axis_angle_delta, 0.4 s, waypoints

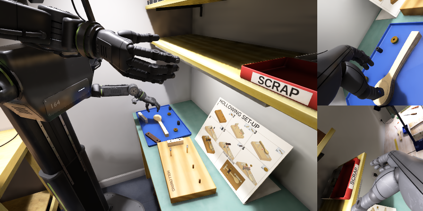R 515 -80 646, 74 65 -16, 59 -75 -30, 81, tips 13 -10 103, 18 89 104, 3 90 105, -11 90 102, -24 88 86. L 207 492 125, 4 14 -99, -95 -29 -8, 48, tips 13 -9 105, 20 -69 106, 5 -70 105, -8 -34 56, -18 -33 49. Base. Camera 619 -371 703, -34 80 -49, 93 35 -8

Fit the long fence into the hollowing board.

right position: 0.0 0.0 0.0
left position: -8.2 3.7 -1.9; rotation: -0.55 0.14 0.82 28.9; thumb: 0.0 0.0 0.0; index: 0.0 0.0 0.0; middle: 0.0 0.0 0.0; ring: 0.0 -0.1 -0.1; little: 0.0 0.0 0.0
base: 0.0 0.0 0.0
